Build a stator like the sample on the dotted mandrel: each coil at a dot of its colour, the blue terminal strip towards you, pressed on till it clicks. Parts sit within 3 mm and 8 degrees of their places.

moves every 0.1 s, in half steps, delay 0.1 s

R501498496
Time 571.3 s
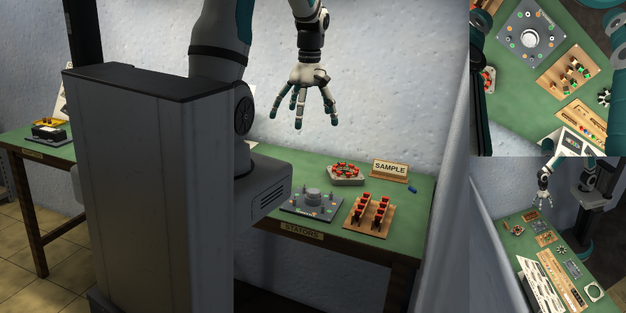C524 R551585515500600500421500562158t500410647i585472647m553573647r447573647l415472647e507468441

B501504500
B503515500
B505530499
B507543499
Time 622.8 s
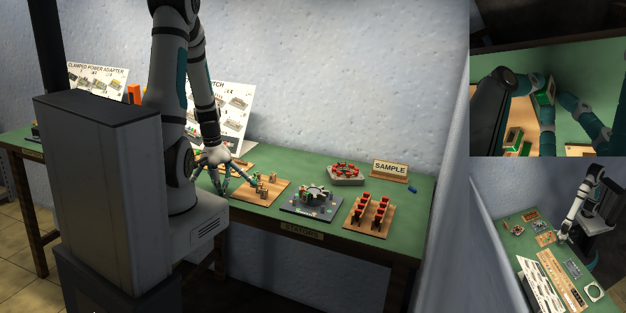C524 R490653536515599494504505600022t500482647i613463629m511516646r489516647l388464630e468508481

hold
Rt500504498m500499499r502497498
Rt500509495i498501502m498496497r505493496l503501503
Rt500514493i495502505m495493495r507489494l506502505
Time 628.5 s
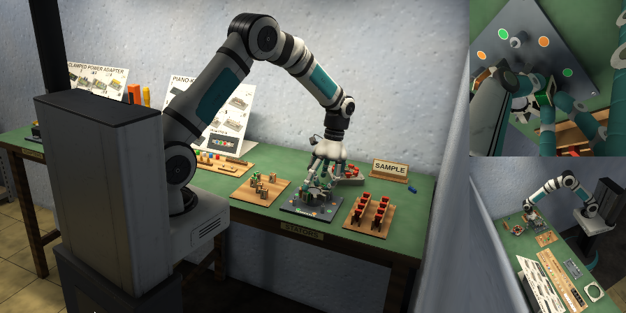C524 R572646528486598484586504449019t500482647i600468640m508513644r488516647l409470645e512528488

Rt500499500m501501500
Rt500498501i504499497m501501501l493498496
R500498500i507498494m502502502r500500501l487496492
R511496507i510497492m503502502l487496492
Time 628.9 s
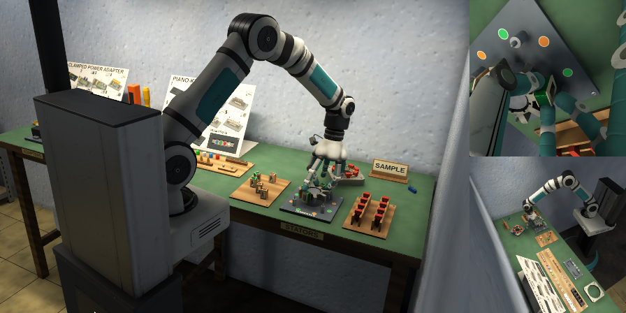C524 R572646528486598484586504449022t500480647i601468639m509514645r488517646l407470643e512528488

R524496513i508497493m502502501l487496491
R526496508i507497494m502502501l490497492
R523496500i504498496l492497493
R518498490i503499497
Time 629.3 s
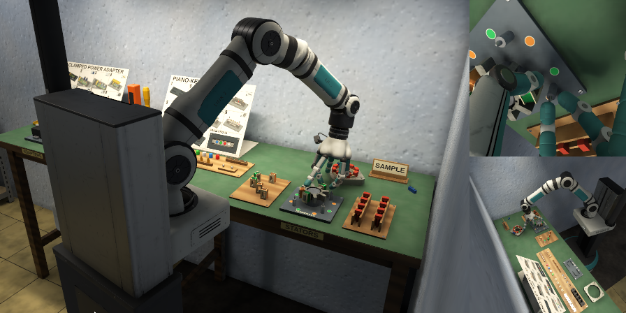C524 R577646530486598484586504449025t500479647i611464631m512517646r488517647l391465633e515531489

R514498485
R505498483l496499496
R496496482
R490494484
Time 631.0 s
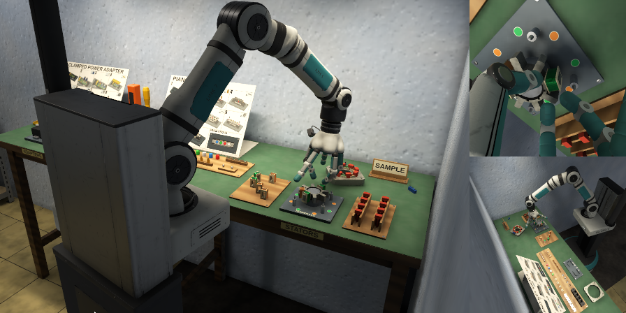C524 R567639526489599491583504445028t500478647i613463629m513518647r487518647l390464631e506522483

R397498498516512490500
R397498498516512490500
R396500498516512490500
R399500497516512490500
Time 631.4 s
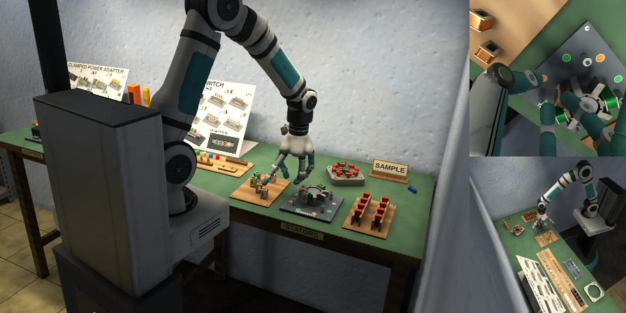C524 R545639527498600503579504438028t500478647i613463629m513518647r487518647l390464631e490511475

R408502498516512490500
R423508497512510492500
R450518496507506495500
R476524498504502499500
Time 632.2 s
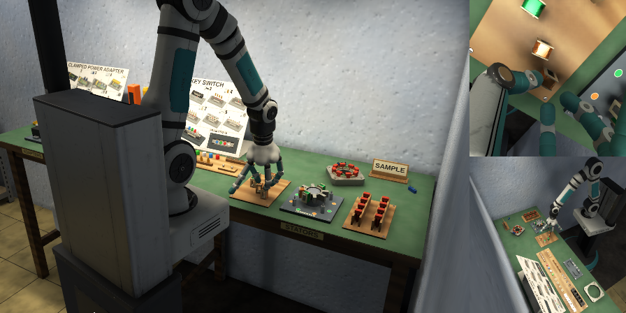C524 R525644527506599514573505432028t500478647i613463629m513518647r487518647l390464631e476506467

R501516497
R501532497501500497500
R501534497
R499528498
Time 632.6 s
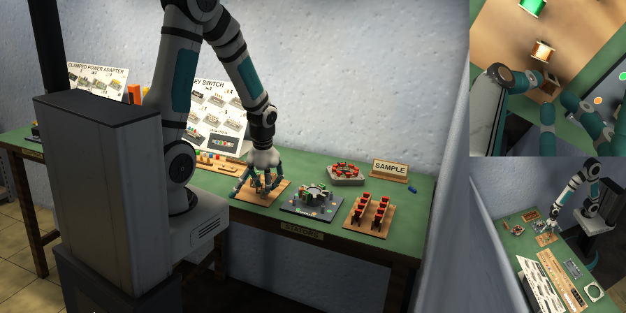C524 R525648527507599514573505432028t500478647i613463629m513518647r487518647l390464631e478506470

R499516498
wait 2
Rt500502500m499499500r502498500l498499498
Rt500505500m497496500r503495500
Rr503495500
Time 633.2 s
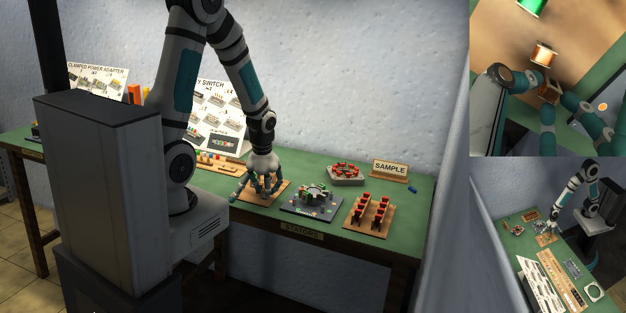C524 R525651527507599514574505432028t500478647i613463629m513518647r487518647l390464631e480507472

Rt500505500m497496500r504495500
Rm497495500
Rt500505497i499500501m497496497r503496497
Rt500510494i496501504m495492494r505494494l501501501
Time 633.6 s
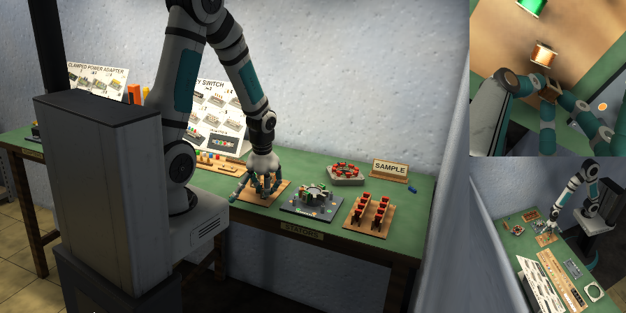C524 R525651527507599514574505432018t500482647i613463629m511515648r491513647l389464631e480507472

Rt500513492i494502505m493490492r506492493l505502504
Rt500510494i494502505m494491494r504495496l507503506
Rt500508496i494502505m494492495r502498499l507502505
Rt500507496i494502505r502499499l504501503
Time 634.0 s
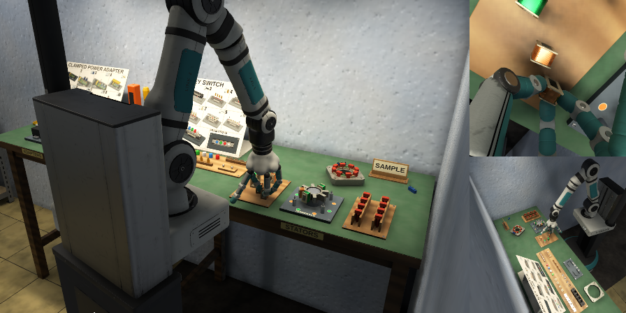C524 R525651527507599514574505432014t500484645i607465634m510515646r492510644l395466637e480507472

Ri494502504m494491495r503499499
Ri494502504m495491495
R499494498i494502504l499500499
R501472497i493502504r503499499
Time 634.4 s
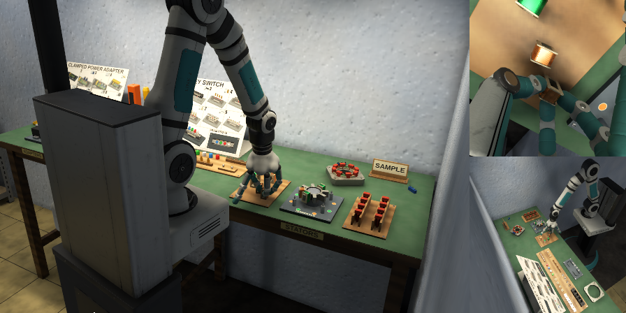C524 R525651527507599514574505432015t500484645i600467639m510515647r492510645l401468641e480507472

R504448494
R519436483502496499500i494502503m494490494
R539438472502492499500i495502503
R565456456503486497500
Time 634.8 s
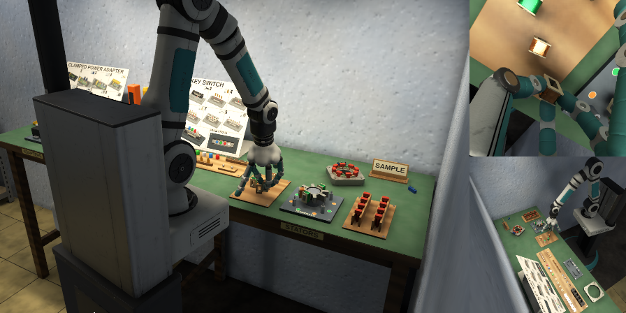C524 R527642525507599515574505433015t500484645i594469643m511515647r492510645l405469643e475505466

R585474445505482496500t500509495i497501502m493489493r504498498
R593484438505480496500t500510495m493488493
R595484437505482496500t500511493m492487491r505497497
R587490440505482496500
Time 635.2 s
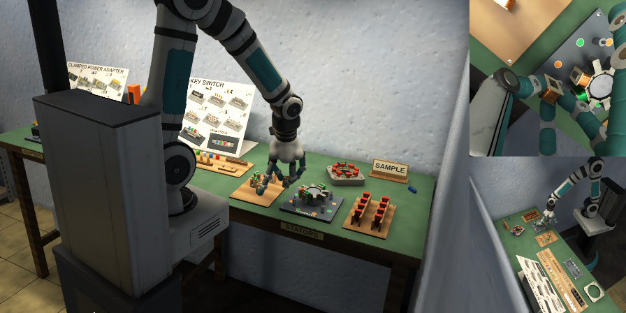C524 R543635515507598519582505443015t500485645i590471645m511515646r492510645l405469643e477505461

R578500445505484496500t500511494
R554526462503488497500r505497498
R531550479501494497500t500508496m492488493r503499500
R512558492t500510495m491487492r504498499
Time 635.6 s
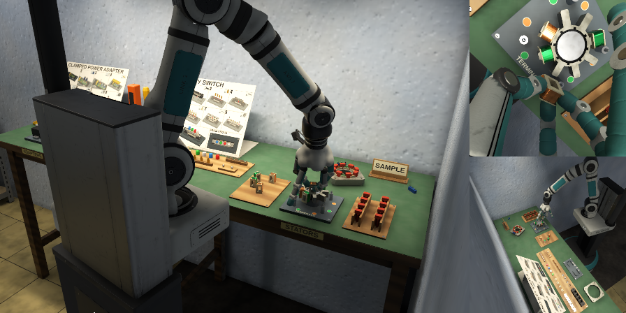C524 R559636504506597524588506453014t500485645i590471645m511515646r493510644l405469643e486507461

R501550497t500509495m492488493r504499499
R497528499499500498500t500510494m491487491r505498497
R497508499t500507496m493489493r503501499
Rr502501499
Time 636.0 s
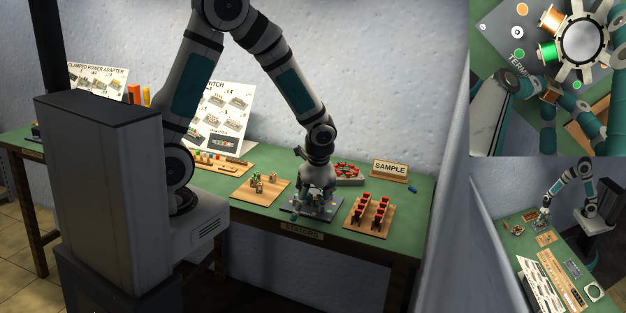C524 R561647503507597524589505454015t500485645i590471645m511515646r493511645l405469643e494510463

Rr502501500
hold
hold
R499498504497500499500
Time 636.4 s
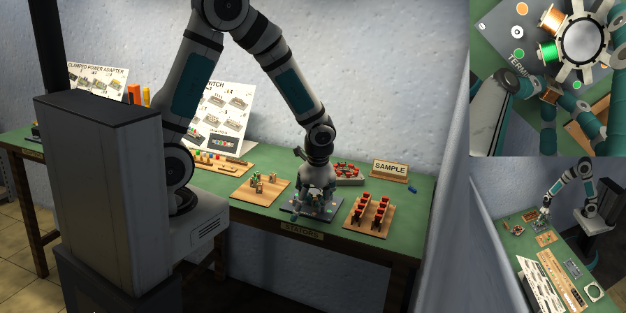C524 R561647503507597524589505454015t500485645i590471645m511515646r493512646l405469643e494510463

R501500508496498499500
R501500508496498499500
R500498506496500501500
R499496504m492488492
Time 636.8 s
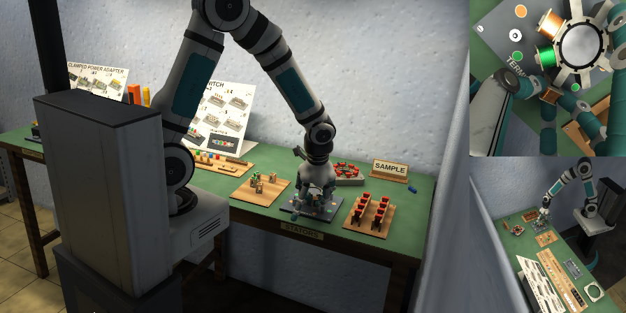C524 R561647505507597521589503454015t500485645i590471645m511515646r493512646l405469643e494510465

R499496504498500501500
R500496506496500499500
R499498509
R500498506498500501500
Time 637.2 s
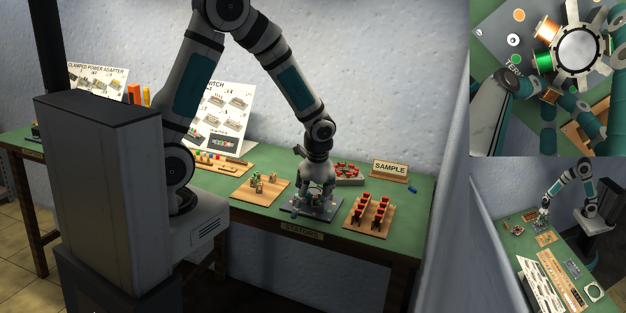C524 R561646506507598519589503454015t500485645i590471645m511515646r493512646l405469643e494510466

hold
R500498500
hold
hold
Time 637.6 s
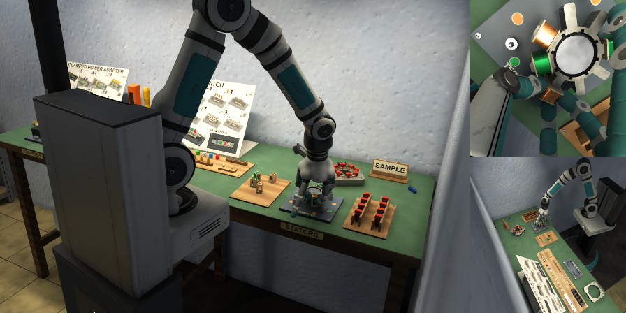C524 R561646507507598518589503454015t500485645i590471645m511515646r493512646l405469643e494510466

hold
Rt500503498m496494496r501500500l498499499
Rt500501500m500499500r500499500l499500500
Rt500499500m500501500r500501500
Rm500501500r499501500
Rt500499500m500501500r499502500
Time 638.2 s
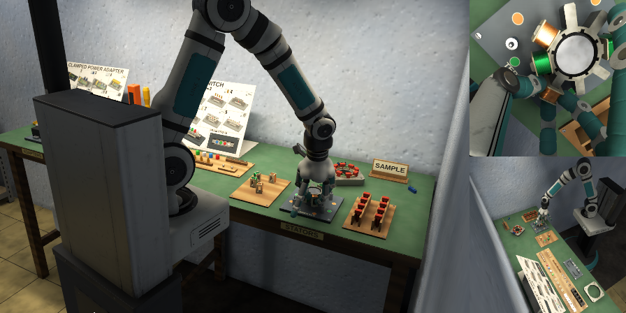C524 R561646507507598518589503454018t500484646i590471645m512516647r492512646l406470644e494510466

Rt500498500i502500499m501501499r499502500l498499499
Rt500497500i504499498r498503500l496498497
Rt500496500
Rl497499498
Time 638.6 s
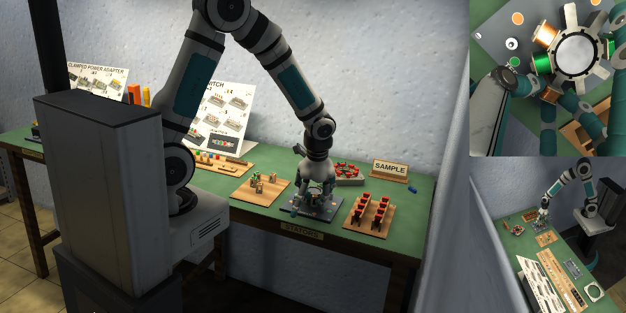C524 R561646507507598518589503454021t500483645i592470644m512517646r491514646l404469643e494510466

Rm500499500l499500500
R499498490t500497501l499500500
R498494475
R501494468t500499501i505498497r499501500l497499498
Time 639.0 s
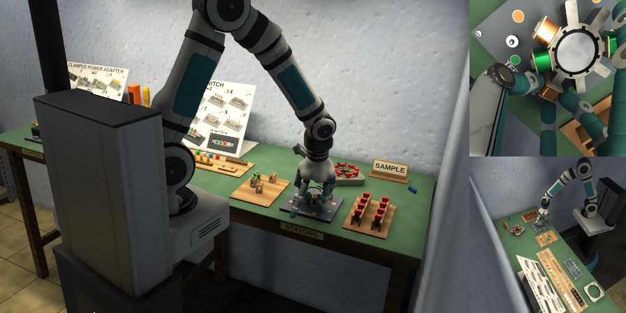C524 R561646506507598518589502454024t500480645i593470644m513517646r490515646l402468641e494510466

R508496474i512496492m500500501l492497494
R516498484i513496492r498501501
R520498491i512496491
R519498500i510497492l495499496
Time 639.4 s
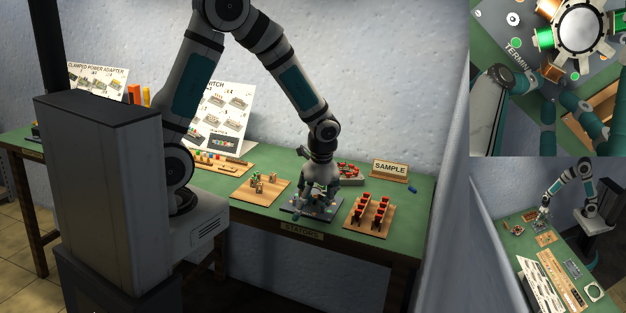C524 R564646501507598518589503454025t500479646i604466637m513517647r489516646l396466637e494510464

R512498511l496499496
R506496517l496499496
R503492516i502499498l496499497
R499494509l496499497
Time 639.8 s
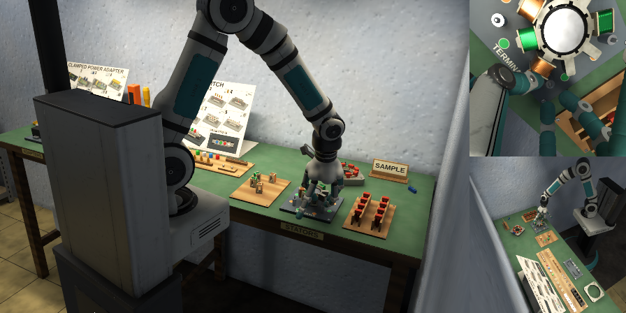C524 R566645504507598518589503454025t500479646i612464630m513517647r488517647l394466635e496511465

R499496503t500500501
Rl496498497
Rl496498496
Rt500498501
R499494498t500497501
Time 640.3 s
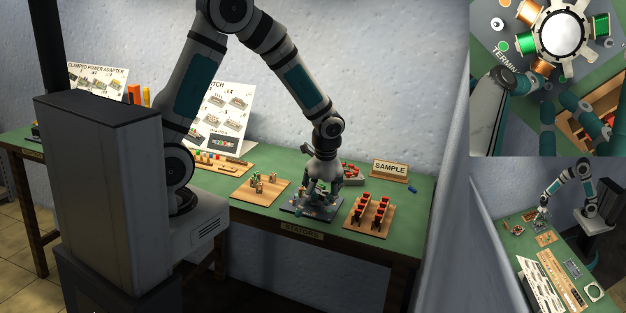C524 R566645504506598518589503454024t500481646i613463629m513517647r488517647l389464631e496511465

R499484492
R495474491t500497501m500501500r499501500
R487470500498496501500t500499500
R471476519495490504500
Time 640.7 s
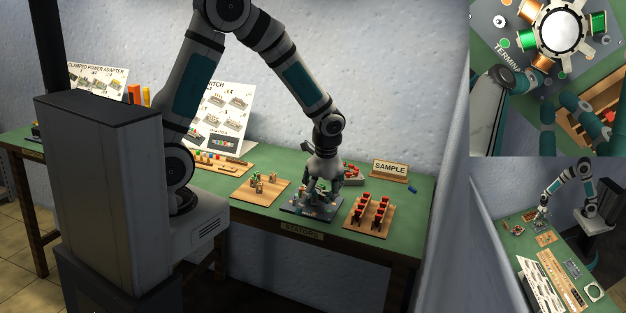C524 R566642504507598518589502454026t500478647i613463629m513517647r488517647l389464631e494510464

R449488541489482506500
R431498556486476507500
R423500565484472508500
R421500566483472506500
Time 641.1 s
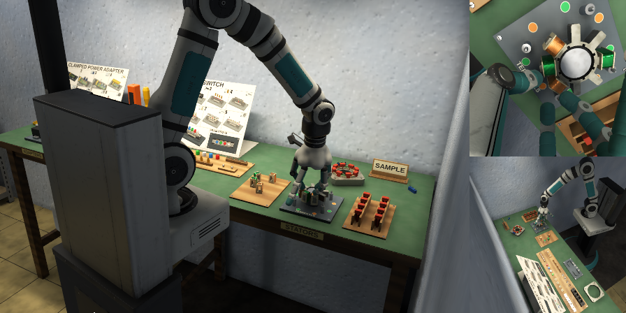C524 R556639511501599511594503465028t500477647i613463629m513517647r487517647l389464631e489509467

R419500566483472506500
R419500565485470505500
R419500565485470505500
R424502563485472505500
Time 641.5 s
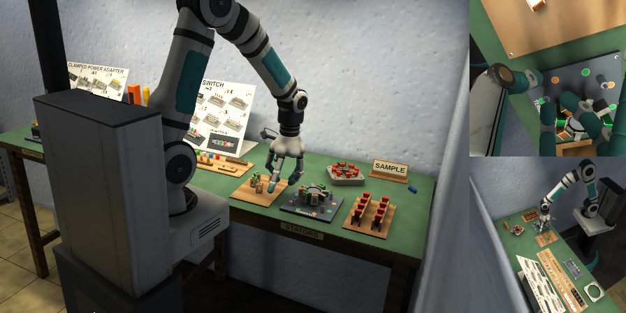C524 R538639525497600498599503486028t500477647i613463629m513517647r487518647l389464631e485509474

R431504556484476503500
R447512542488482502500
R468522524494490502500
R488522508499496503500
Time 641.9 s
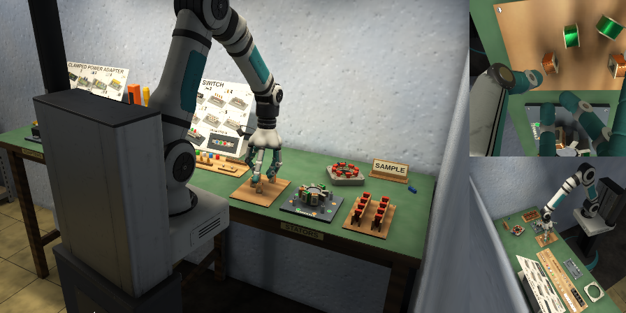C524 R524641537496599486600504504028t500477647i613463629m513517647r487518647l389464631e483511483

hold
hold
R499498496502500499500
hold
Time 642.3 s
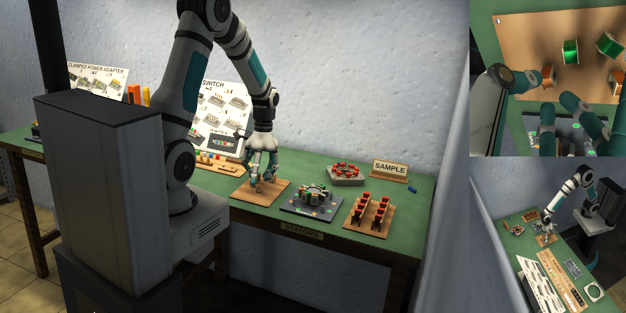C524 R522644539496599485600505505028t500477647i613463629m513517647r487518647l389464631e484513485

hold
R501514497
R501530497
R501536497
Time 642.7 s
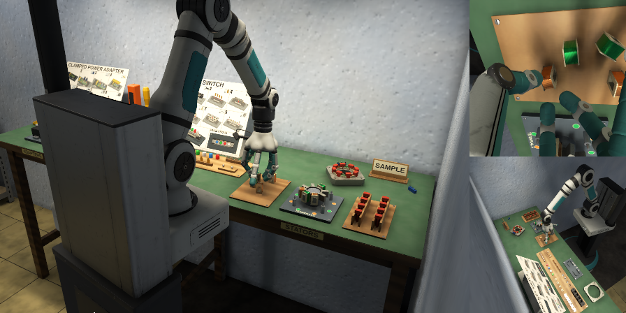C524 R522646538496599485600505505028t500477647i613463629m513517647r487518647l389464631e485514487

R499528498500498500500
R499516498
R499504498500500500500
hold
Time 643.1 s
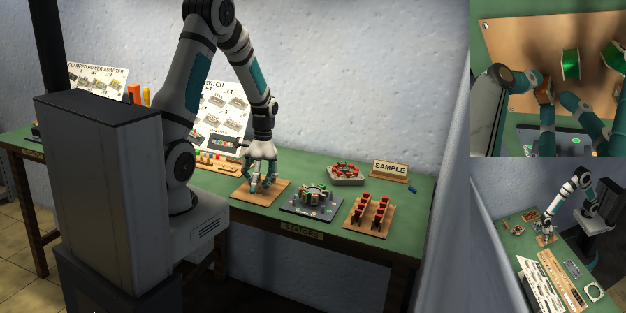C524 R522651539496599485600505506028t500477647i613463629m513517647r487518647l389464631e486515489

Rt500503500m498498500r501498500
R501498497t500506500m496495500r503496500
hold
Rt500506500m496495500r504496500
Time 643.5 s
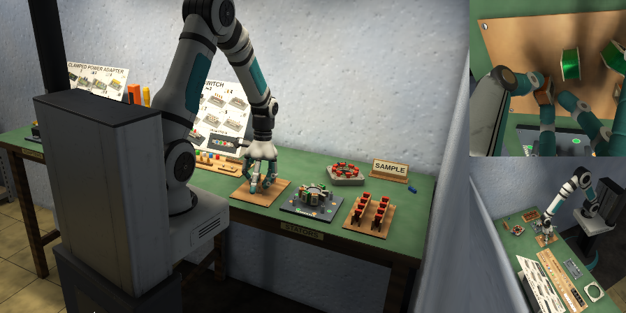C524 R522651539496599485600505506020t500482647i613463629m510514647r489515647l389464631e487515489

Rt500503498m498498498r502498498
Rt500508495i498501502m496495496r504494496l500501500
Rt500512492i495502505m495492494r506490493l504501503
Rt500513493i493502506m494492495r507489493l507502506
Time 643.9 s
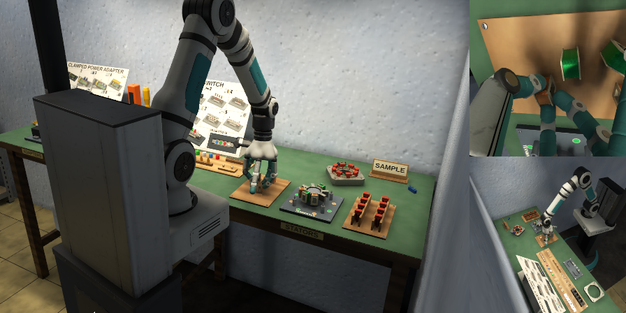C524 R522651539496599485600505506016t500484646i612464630m508511645r490515647l390464632e487515489

Rt500508496i493502506m497497498r505491495l507502505
Ri494502505m497499499l504502503
Ri494502505r506490494l503501502
R501494497i495502504m497500499
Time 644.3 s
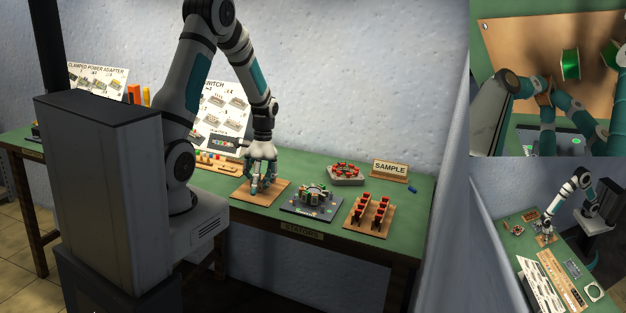C524 R522651539496599485600505506014t500485646i604466637m507509645r489515647l401468641e487515489

R501474497
R501448497
R509430495500506500500
R521428488498516501500i499500501m496500499r506489494l498499498
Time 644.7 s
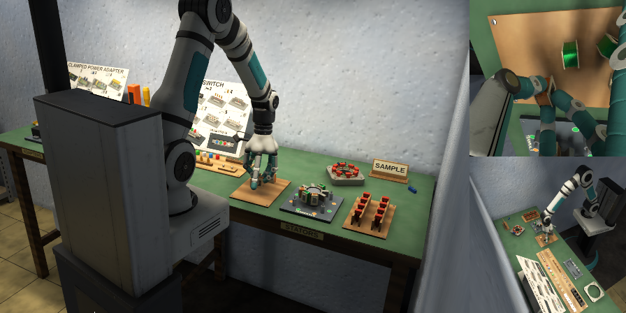C524 R523642538496599485600505504014t500485646i601468640m507509645r489515647l403468642e484512484

R550448480498534501500
R577472473496552499500t500509495m495499498r507488493
R596488464494562502500t500507496m496500499r506489494
R601494462494566502500t500508496r507489493
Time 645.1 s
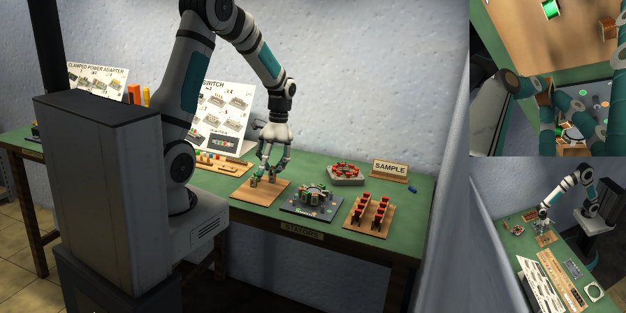C524 R535635534491598485597505476014t500485646i599468640m507510645r489515647l405469643e486512481

R603496462494570502500t500509495m496499498r508488492
R602496460496570501500t500510494m495498497r509487491l495499497
R602494460496568501500t500511494m495497497r510486491
R601496461497568503500
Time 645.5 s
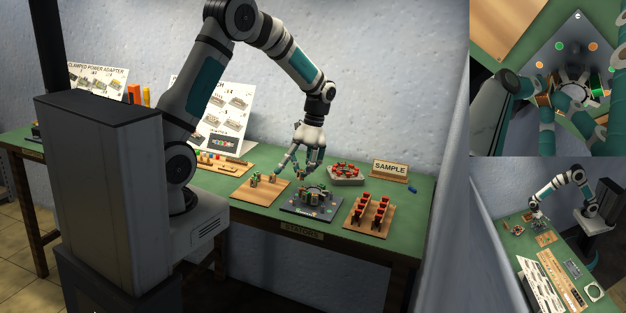C524 R557634526482598488572505431014t500485645i599468640m506510644r488515647l404469643e499517481

R597500464497566503500m495498498
R588508467497558503500
R562530476499542503500
R535552486500524500500
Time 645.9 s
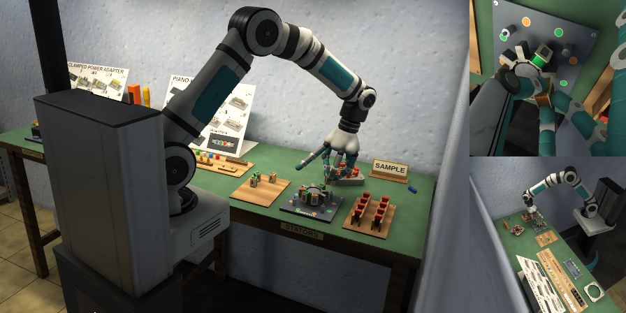C524 R577635520475597496534505406014t500485645i599468640m506510645r488515647l401468640e512524479

R513556493499510498500
R501546497t499510494m495499498r510485490
R497526499t499508495m496501499r509486491
Rt499506497m498502500r509488492
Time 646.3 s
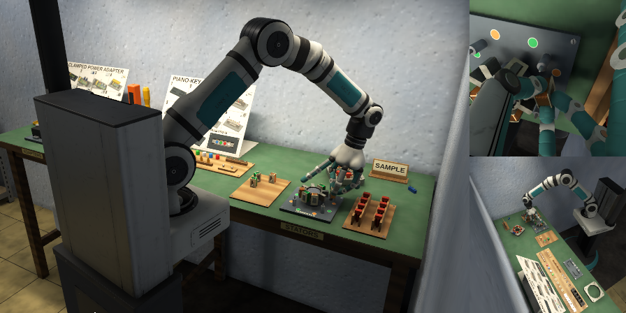C524 R580647519474597498526505404014t500485645i599468640m506510645r488515647l401468640e519531481

hold
hold
hold
hold
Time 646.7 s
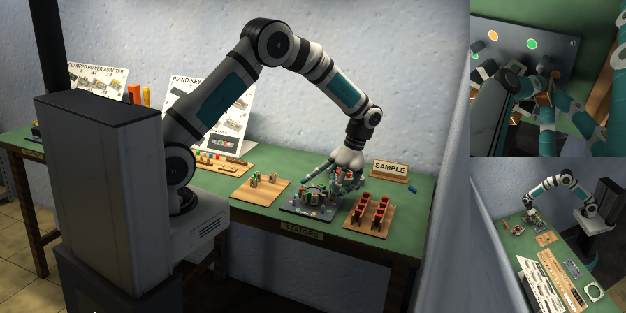C524 R580647519475597498527505404015t500484646i599468640m507511645r489515647l401468640e519531481

R497498499
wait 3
R493500498501502497500
R487500498502502495500
R487496500t499507496m498501500r509487491
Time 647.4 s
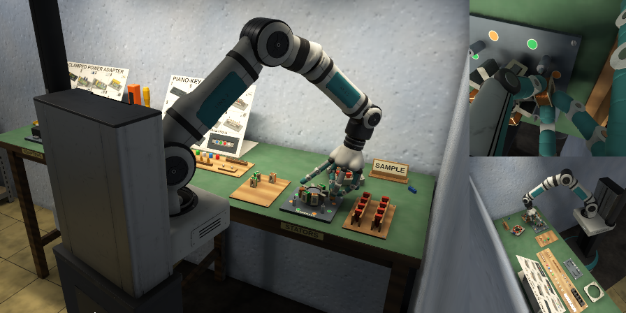C524 R579647519476597498526505404015t500484646i599468640m507511645r489515647l401468640e519530480

R490494501501502497500
R487498500501502496500
R485498501500500494500
hold
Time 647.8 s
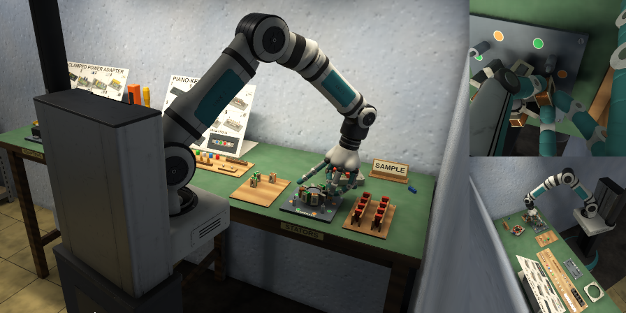C524 R577647519478598499525505403015t500484646i599468640m507511646r490515646l401468640e516527480

R496498499
hold
hold
Rt500504498m499500500r504493496
Rt500501500m500499500r500500501
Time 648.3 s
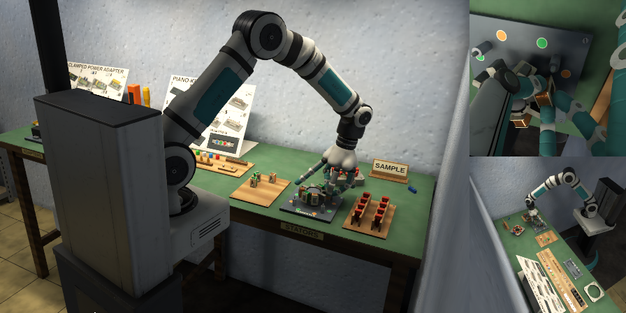C524 R576647519480598499525504403015t500484646i599468640m507511646r490515646l401468640e515526480

Rt500499500m500501500r500501500
Rm500501500
Rt500498500m501502500r500500499
Rr499500499
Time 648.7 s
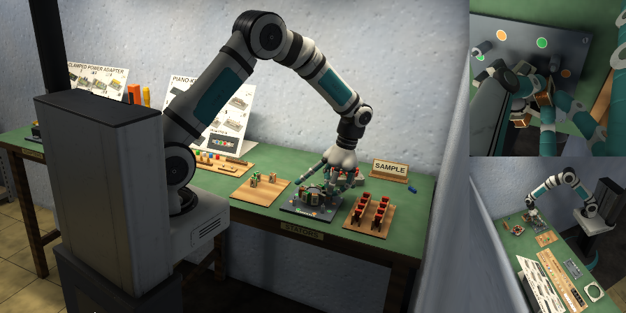C524 R576647519480598499525504403018t500483646i599468640m508512646r489517647l401468640e515526480

Rt500497500m502502500r499501499
Rt500497500m501502500
Rt500497500
Rt500497500
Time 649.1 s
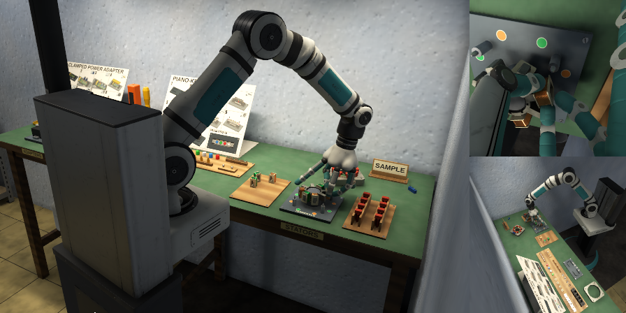C524 R576647519480598499525504403021t500482645i599468640m509514646r488517646l401468640e515526480

R508496497r501499501
R521494495t500497501r501499500
R528494488t500499501i504499497m502502500l496499497
R521496482t500500501i507498495l492497493
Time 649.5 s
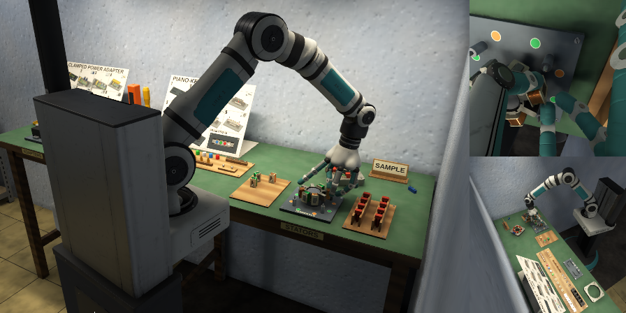C524 R579646518480598499525504403023t500479646i600468640m509515646r488517646l400468640e517528479

R510496480i510497492m503502500r499500500
R501496478i509497492m502501501l494498495
R491498482l489496490
R483498489i505498496
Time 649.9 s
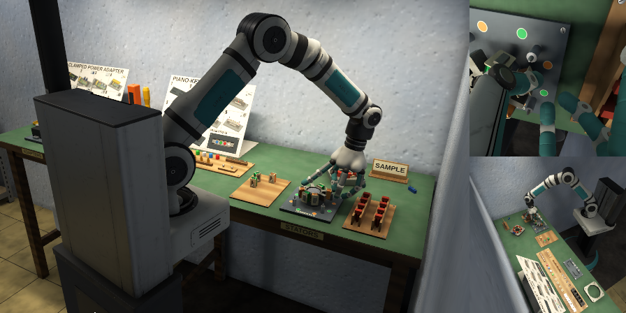C524 R581646514480598499525504403025t500479646i609465633m512517646r488516646l397467638e517528478

R479496495
R483492500
R487492500l496499496
hold
